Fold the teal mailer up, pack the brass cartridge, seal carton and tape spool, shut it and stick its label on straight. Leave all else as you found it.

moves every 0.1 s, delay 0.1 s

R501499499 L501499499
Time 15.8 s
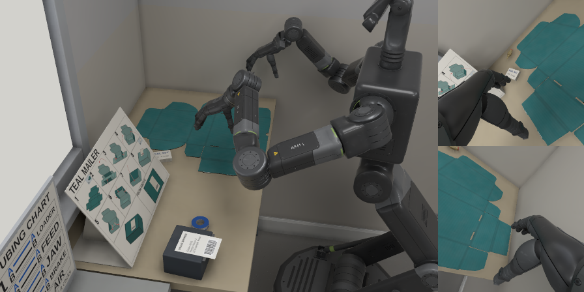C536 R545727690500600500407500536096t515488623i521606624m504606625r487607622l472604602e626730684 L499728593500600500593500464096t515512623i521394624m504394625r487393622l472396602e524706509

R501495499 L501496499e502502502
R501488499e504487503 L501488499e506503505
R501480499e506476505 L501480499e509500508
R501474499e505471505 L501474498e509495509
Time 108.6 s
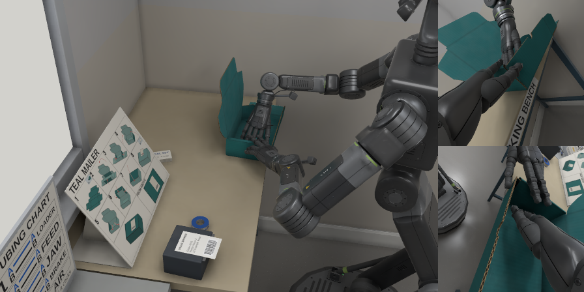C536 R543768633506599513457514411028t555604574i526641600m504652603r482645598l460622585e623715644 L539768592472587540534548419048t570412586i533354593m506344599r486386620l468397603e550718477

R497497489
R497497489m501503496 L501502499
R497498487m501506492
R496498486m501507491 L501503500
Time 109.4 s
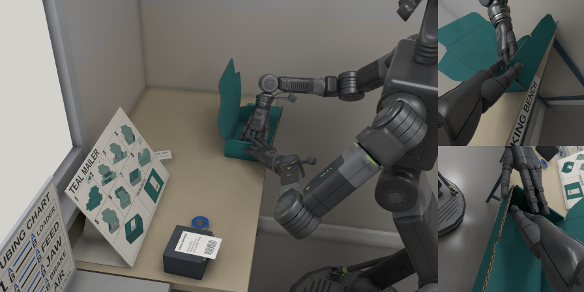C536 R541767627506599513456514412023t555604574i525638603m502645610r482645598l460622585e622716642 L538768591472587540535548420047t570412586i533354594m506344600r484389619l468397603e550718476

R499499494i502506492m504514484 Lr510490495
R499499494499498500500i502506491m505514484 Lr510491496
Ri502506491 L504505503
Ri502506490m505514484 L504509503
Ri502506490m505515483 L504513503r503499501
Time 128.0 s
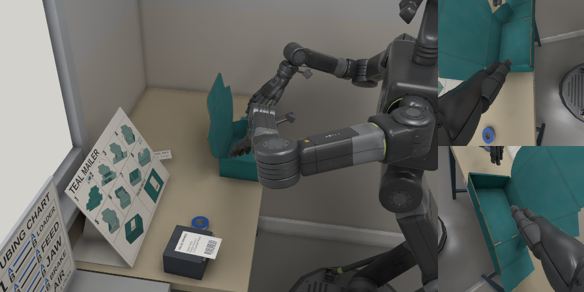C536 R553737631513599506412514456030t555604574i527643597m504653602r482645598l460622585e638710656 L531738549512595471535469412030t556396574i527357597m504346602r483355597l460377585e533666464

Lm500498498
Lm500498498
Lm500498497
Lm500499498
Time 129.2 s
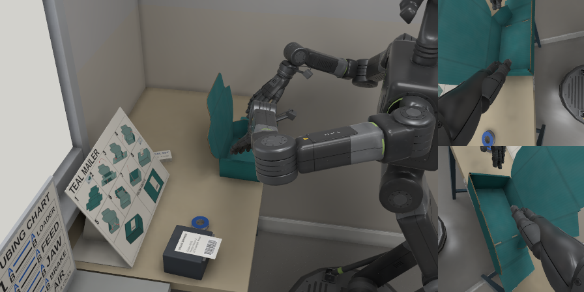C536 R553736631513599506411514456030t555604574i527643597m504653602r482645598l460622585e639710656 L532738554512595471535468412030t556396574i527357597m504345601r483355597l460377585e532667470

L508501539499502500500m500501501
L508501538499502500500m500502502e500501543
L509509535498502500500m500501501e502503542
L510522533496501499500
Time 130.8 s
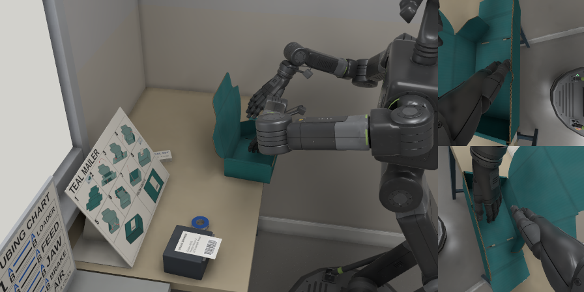C536 R553737632513599506411514456030t555604574i527643597m504653602r482645598l460622585e639710656 L547758586514590458529456415028t554396574i527357596m504347602r483355597l460377585e536680510

L482502484500501500500
L488506488
L495510491
L500511492
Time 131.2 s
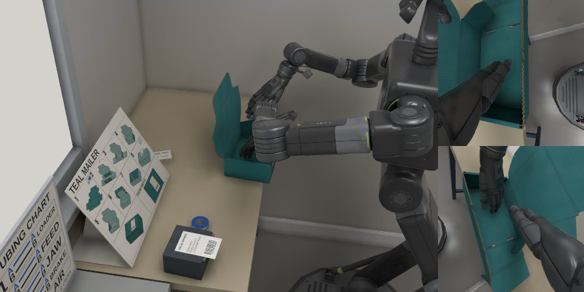C536 R553737632513599506411514456030t555604574i527643597m504653602r482645598l460622585e639710656 L540760579514590458528456415029t555396574i527357596m504347602r483355597l460377585e535680504

L502512492
L503515490
L503517489m500502503
L503519490m499503504
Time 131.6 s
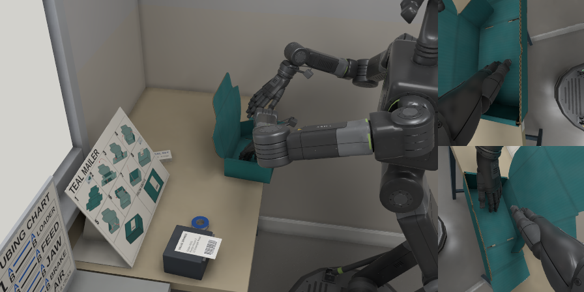C536 R554736631513599506411514456030t555604574i527643597m504653602r482645598l460622585e639710656 L540763577512591462529460413031t555396574i527357596m505342596r483355597l460377585e535682501

L503518491m499505507
L502515493493500497500i500501501m499507510r500501501e503504509
Li500501502m500509513r500502503e503502513
Li501501502m500510514r500503504
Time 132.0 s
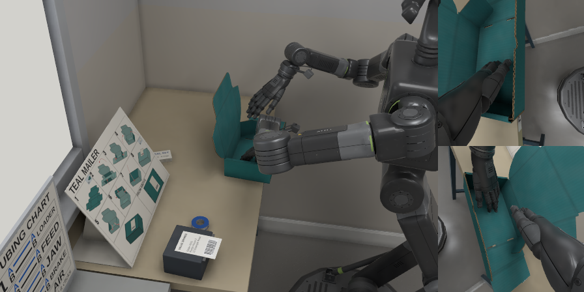C536 R554736631513599506411514456030t555604574i527643597m504653602r482645598l460622585e639710656 L540766576511593466529464411034t555396574i526356595m504338590r482353595l460377585e534683498

R499500501 L501512495m500511515
R501503515 Li501501502m500513517r501503504
R504508536 Lm500515518r501503503
R506511548 Li501501501m500517519r500503503
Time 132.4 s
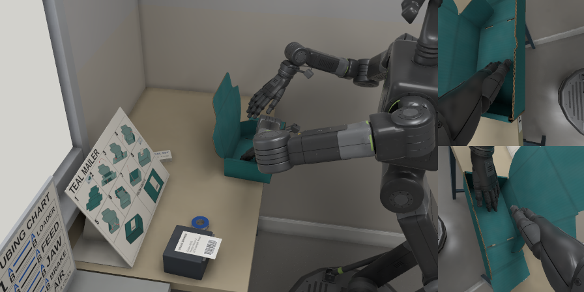C536 R554737634513599506411514456030t555604574i527643597m504653602r482645598l460622585e640709657 L540766576510594467529465411033t555396574i527356596m504339592r482354596l460377585e534683497

R507511551 Li501501501m500518520r501506506
R507510551 Li500504504r500501500
R507510550 Li501499498r500500499
R502514545501498500500 Li501498496m500517518r500499497
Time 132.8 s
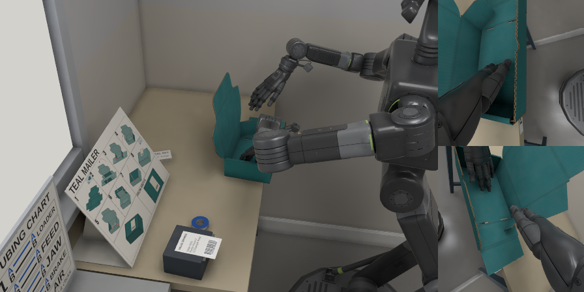C536 R557742655513599506411514456030t555604574i527643597m504653602r482645598l460622585e646704661 L540765577510594468529466411030t555396574i527359601m504342596r482358601l460377585e534683497

R495519539501495501500 Li501497495m500518518r501499497
R485524529500492501500 Li501497495m500519519r501499496
R478527518499489501500 Li501497495
R474528510499488501500 Li501497495m501522522r501499496
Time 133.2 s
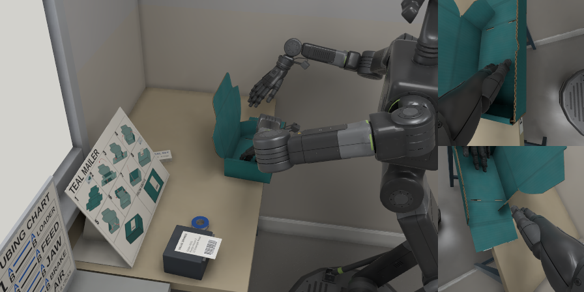C536 R555751673511599506415513448030t555604574i527643597m504653602r482645598l460622585e638705660 L540765577510594468529466411030t555396574i527359600m504342596r482357599l460377585e534683497

R473528509500488502500 Li501497494m501523522r500499499
R479521500500488502500 Li501497494m501524523r500501502
R488513489500487502500 Li500497494m501523522
R498506480501491500500 Li500499497m500524522r500500501
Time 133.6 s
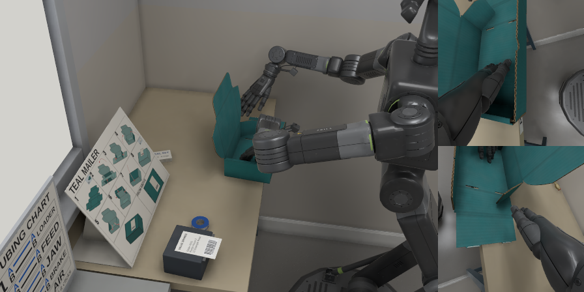C536 R546761675508599506424510435030t555604574i527643597m504653602r482645598l460622585e626706656 L540765577510594468529466410031t555396574i527357598m504342596r483356597l460377585e534683497

R507502476502497499500 Li500500499m500525523
R515500473503505497500 Li500501500r499499499
R520498470504513495500 Li500501500r499499499
R520496466503517495500 Li500498497m501525523
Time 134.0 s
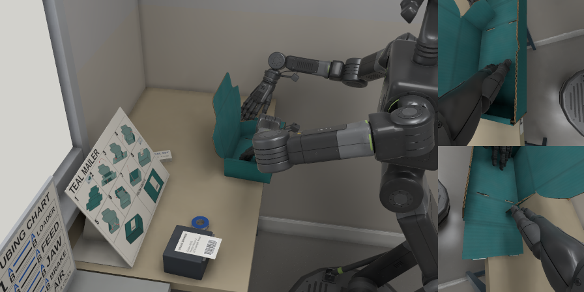C536 R548763666509599509428513432030t555604574i527643597m504653602r482645598l460622585e631709656 L540765577510594468529467410030t555396574i527359600m504343597r483356598l460377585e534683497

R516496463503517496500 Lm501526523
R510496462502516496500 Li500497496m501527524
R506496462502515495500 Li500497495
R503496463502515495500 Li500496495m501528524
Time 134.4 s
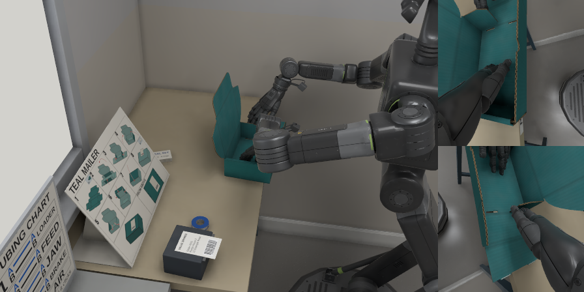C536 R556761651518598511415521452029t555604574i526643597m504653602r482645598l460622585e642712655 L540765577510594468529467410029t555396574i526359600m504343598r482355597l460377585e534683497

R500495465502514495500e496513489 Li500496494m501528525
R496495466501514496500i501500500
R493496469501513496500i502501500 Li501497497m502528525
R490497473501512496500i501500500 Li501498498m502529525
